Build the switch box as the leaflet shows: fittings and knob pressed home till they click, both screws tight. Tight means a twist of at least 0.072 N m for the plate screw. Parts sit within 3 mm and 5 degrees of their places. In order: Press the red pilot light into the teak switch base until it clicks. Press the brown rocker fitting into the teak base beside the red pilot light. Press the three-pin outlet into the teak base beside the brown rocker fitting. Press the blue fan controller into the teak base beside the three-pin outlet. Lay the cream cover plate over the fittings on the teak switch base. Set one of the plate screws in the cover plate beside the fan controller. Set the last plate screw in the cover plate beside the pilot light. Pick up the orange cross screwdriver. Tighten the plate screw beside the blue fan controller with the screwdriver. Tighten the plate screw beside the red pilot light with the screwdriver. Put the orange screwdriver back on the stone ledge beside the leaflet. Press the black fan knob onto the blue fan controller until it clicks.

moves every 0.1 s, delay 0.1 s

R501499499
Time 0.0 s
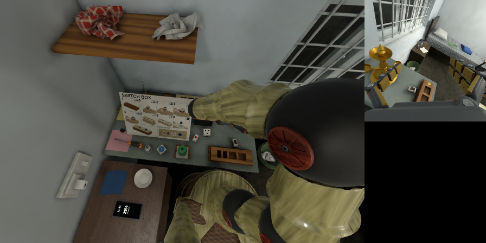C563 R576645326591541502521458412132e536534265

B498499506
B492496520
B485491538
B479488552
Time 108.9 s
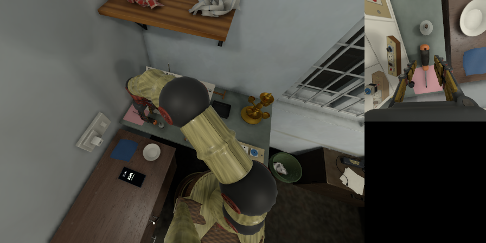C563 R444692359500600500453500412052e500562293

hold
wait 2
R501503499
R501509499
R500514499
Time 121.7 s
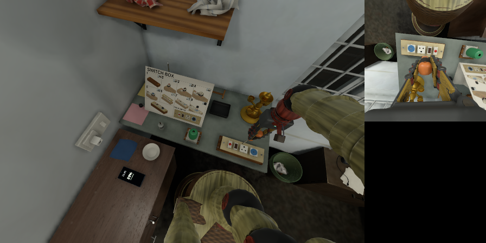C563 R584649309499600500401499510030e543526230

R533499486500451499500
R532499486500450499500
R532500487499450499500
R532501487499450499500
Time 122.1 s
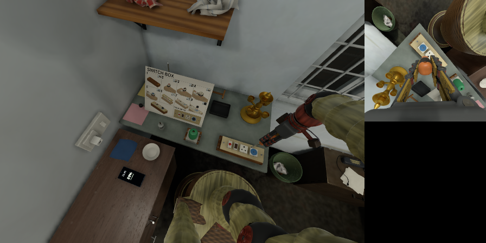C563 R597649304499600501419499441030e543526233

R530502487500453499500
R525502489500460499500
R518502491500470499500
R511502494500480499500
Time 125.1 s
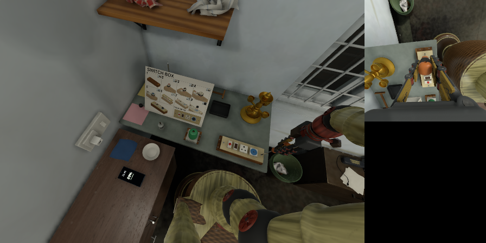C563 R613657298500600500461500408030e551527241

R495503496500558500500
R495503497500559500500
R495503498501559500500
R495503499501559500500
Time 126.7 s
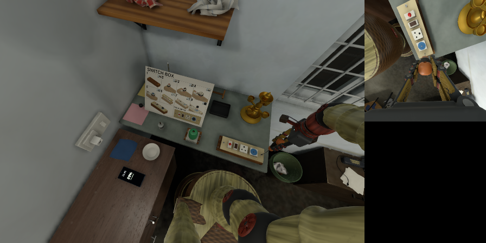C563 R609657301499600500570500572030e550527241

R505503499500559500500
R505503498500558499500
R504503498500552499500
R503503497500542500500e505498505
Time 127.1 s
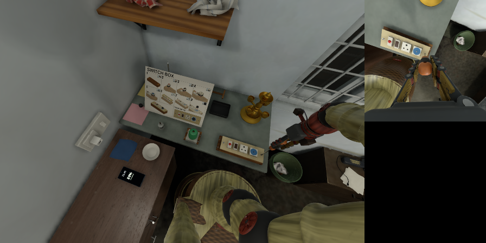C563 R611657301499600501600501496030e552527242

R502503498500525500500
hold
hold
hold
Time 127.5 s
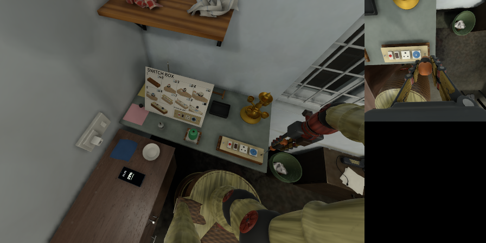C563 R612658301499600500594501466030e553527243

R499499498
R499496498500497500500
R498495499500484500500
R497496500500468500500
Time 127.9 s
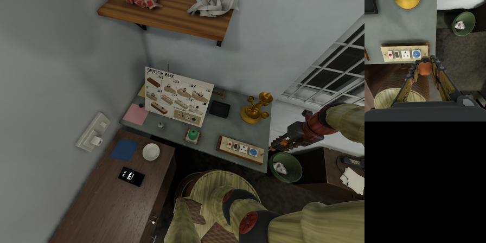C563 R612658301499600500596501470030e552527242

R495497499500454500500
R495498499500446500500
R495498498500443500500
R495499496500442501500
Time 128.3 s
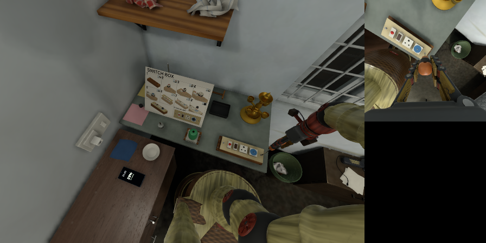C563 R610657301500600500592500538030e551527241

R495499495500442501500
R496499495500442500500
R498498494500442500500
R499498494500442500500
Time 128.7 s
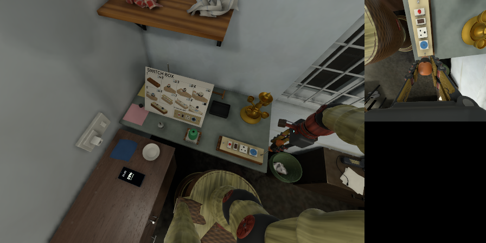C563 R608657300500600500531500595030e549527240

R500498494500442501500
R500499494500442500500
R502499494500441500500
R503499494500441500500
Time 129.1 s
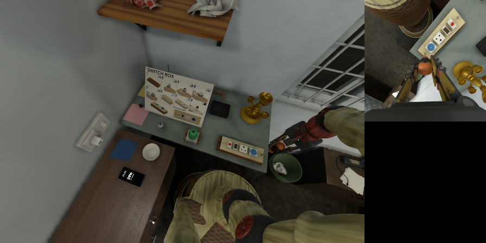C563 R608657297499600501449499586030e548527239

R504498495500442500500
R504498496500442500500
R504498498500442500500
R505499499500441500500
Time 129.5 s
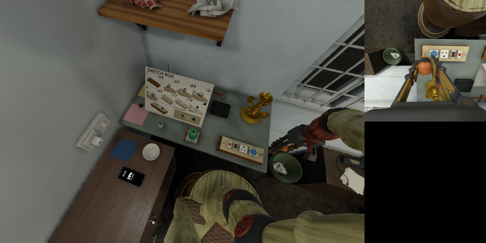C563 R610657296499600500402499517030e548527239

R505499500500441499500
R505499500500442499500
R504498501500442500500
R503498502500443500500
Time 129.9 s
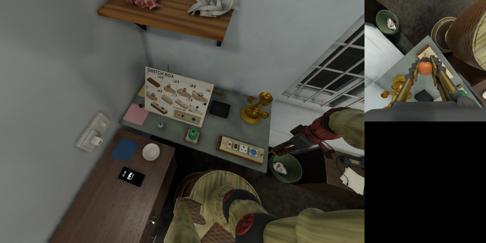C563 R612657296500600500423500437030e549527240

R502499503500449500500
R502499503500459500500
R501500501500476500500
R500502499501491500500
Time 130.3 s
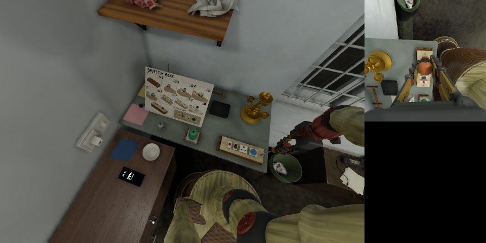C563 R613657298500600500480500402030e551527241

R499503499
R499501499500503500500
R499502498500517500500
R498502496500532500500
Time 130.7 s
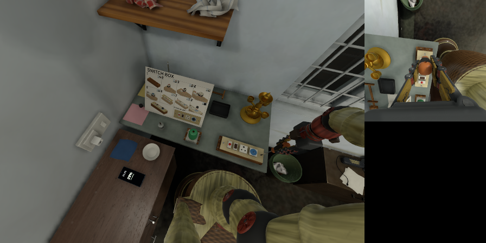C563 R613658298500600500479500402030e551527241

R497502495500546500500
R496502495500555500500
R495502496500559500500
R495502497500559500500
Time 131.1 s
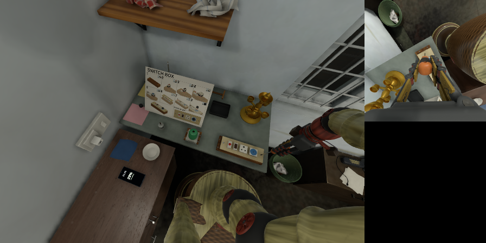C563 R612658297500600500422500438030e551527241

R495502498501559500500
R495502499501559500500
R495502501501560500500
R495502502500560500500
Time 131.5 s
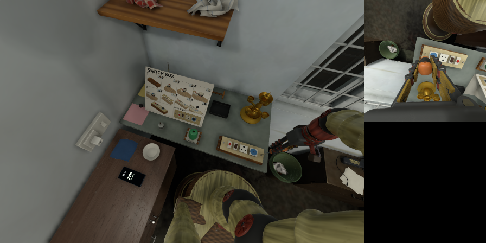C563 R610658296499600500402499519030e549527240

R496502502501559500500
R497502502501559499500
R498502503501560499500
R499501504500560499500
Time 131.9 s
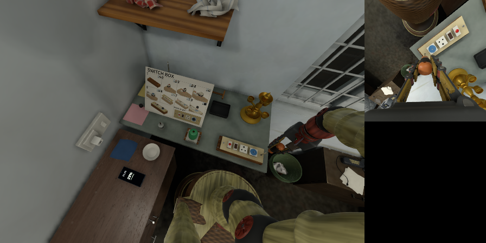C563 R608658298499600500450500587030e549527239

R501501504500559499500
R502501503501559499500
R503501503501559499500
R503501502500560499500
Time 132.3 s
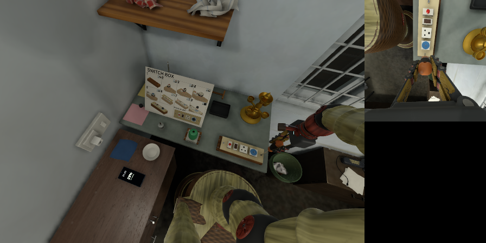C563 R609658300499600500533500594030e550527240

R504502502500560499500
R504502501500559499500
R505502500500559499500
R505501499500558499500
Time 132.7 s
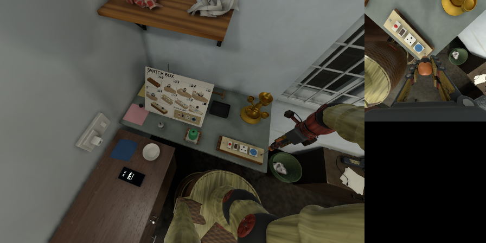C563 R610658301499600500593501537030e551528242

R504502498500552499500
R503502497500543500500
R502502497500525500500
R500502498500510500500
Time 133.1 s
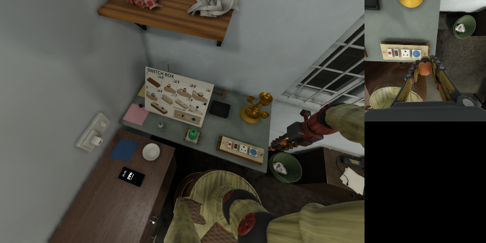C563 R612658301499600501595501470030e552528242

hold
hold
R499498499
R499495499500497500500
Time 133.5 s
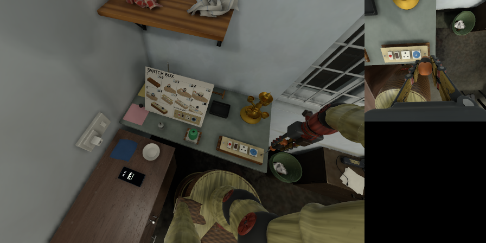C563 R612658301499600501594501466030e552528242

R498495499500484500500
R497496499500468500500
R495498499500454500500
R495498499500446500500
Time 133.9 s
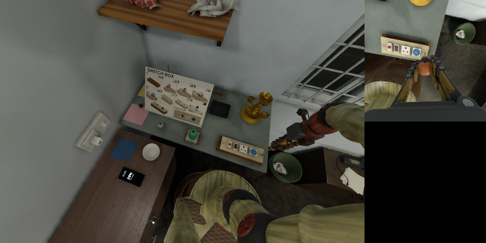C563 R611657301499600500600501498030e551528241

R495499498500443500500
R495498497500442501500
R496498495500442501500
R497498495500442500500
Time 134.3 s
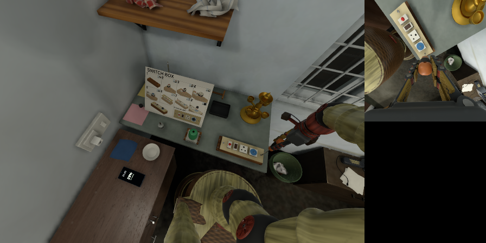C563 R609657301499600500568500573030e550528240

R497499494500442500500
R498499494500442500500
R500499494500442500500
R501499494500441500500
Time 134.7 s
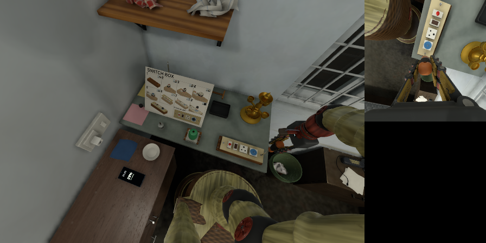C563 R608657299500600500489499599030e548528239

R502498494500441500500
R502498494500442500500
R503499495499442500500
R504499496499442500500
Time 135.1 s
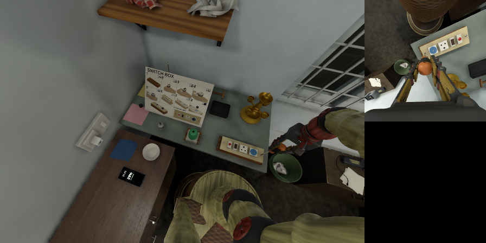C563 R609657297499600501418499557030e548528238

R505499498500442500500
R506498498500441500500
R505498499500441500500
R505498501500442500500
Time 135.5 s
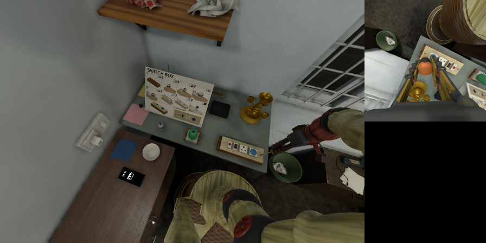C563 R611657296499600500403499474030e549528239

R504499502500442500500
R504499503500443500500
R502498503501449500500
R501499502501459500500
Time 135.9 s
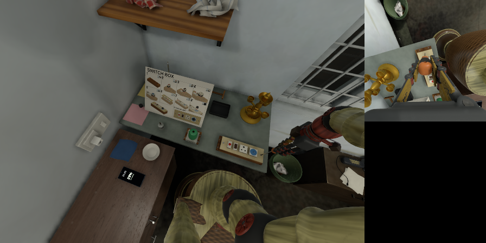C563 R613657297499600500454500411030e550528240

R500500500500476500500
R500502499500491500500
R500503499
R499502499500503500500
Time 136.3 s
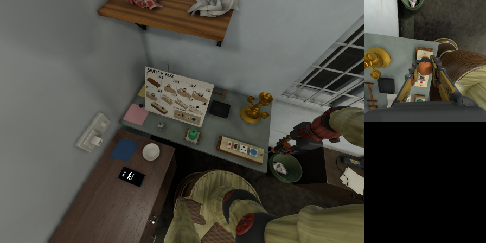C563 R613658298499600500483500401030e551528241

R498501498500516500500
R498501496500532500500
R497502495500546500500
R496502495500555500500
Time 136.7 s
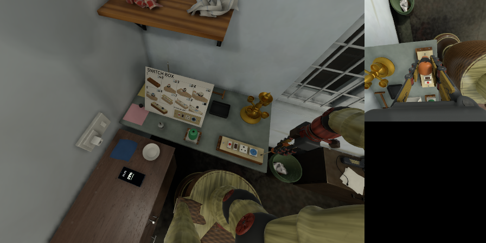C563 R613658297500600500453500412030e551528241

R495502496500559500500
R495502497501559500500
R495502498501559500500
R495502499501560500500
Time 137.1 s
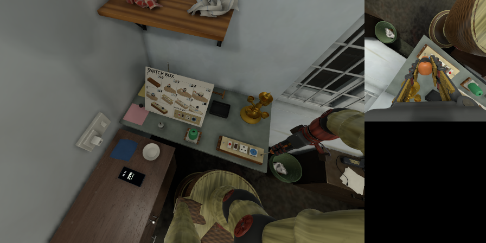C563 R611658296500600500403500476030e550528240

R495501501500560500500
R495501501501559500500
R496501502501559499500e500498501
R497501502501559499500
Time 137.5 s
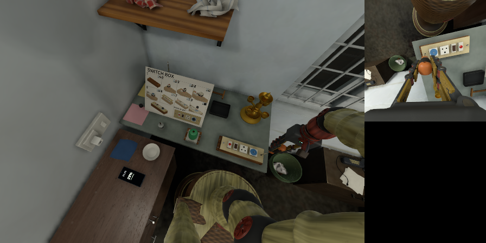C563 R609658297499600500419499558030e549528239

R498501503501559499500
R499501504501560499500
R500501504500560499500
R502501504500559500500
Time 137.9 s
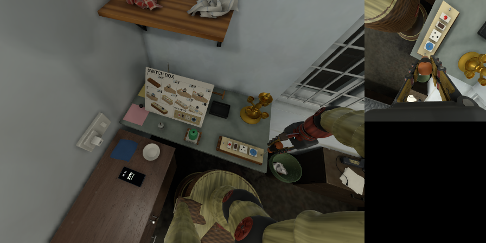C563 R608659299499600500491500600030e549528240

R503501503501559499500
R503501502501560499500
R504501502500560499500
R505501501500559499500
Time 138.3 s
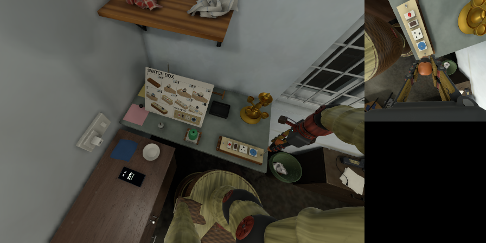C563 R609659301499600501570500572030e551528241

R505501500500559500500
R505501499500558499500
R504501498500552499500
R503501498500542500500
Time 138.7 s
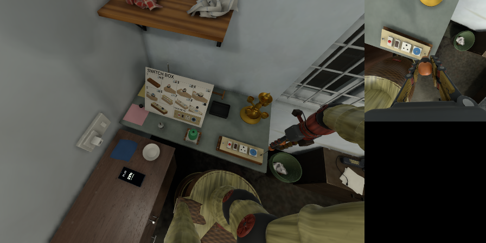C563 R611659301499600501600501496030e552528242

R502501498500525500500
R501501499499510500500
hold
hold
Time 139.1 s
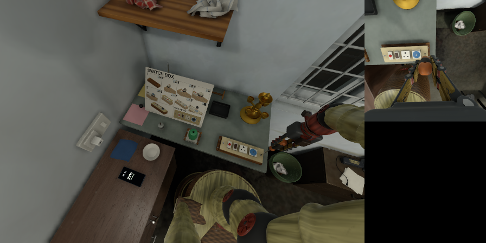C563 R612659301499600500594501466030e552528243

R499498498
R499495498500498500500
R498495498500484500500
R497496500500468500500
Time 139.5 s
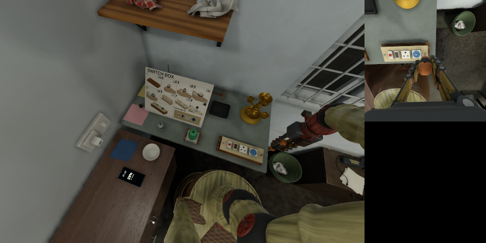C563 R612658301499600500595501470030e552528242

R496498500500454500500
R495498499500446500500
R494498497500443500500
R495498496500442501500
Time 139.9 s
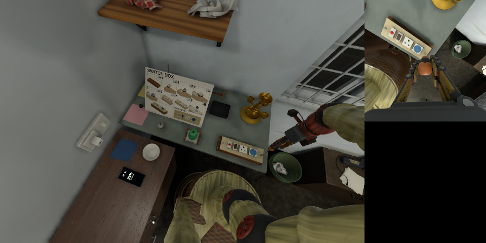C563 R610658301500600500592500538030e551528241

R496499496500442501500
R497499495500442501500
R497498494500442500500
R498498494500442500500
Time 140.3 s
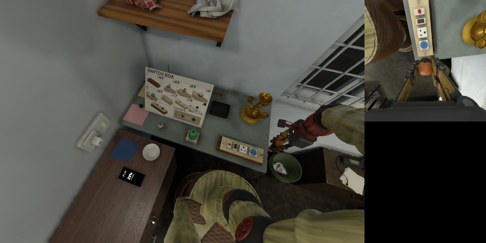C563 R608658300499600500532500595030e550528240

R500498494500441500500
R501499494500441501500
R502499494500442501500
R503499495500442500500
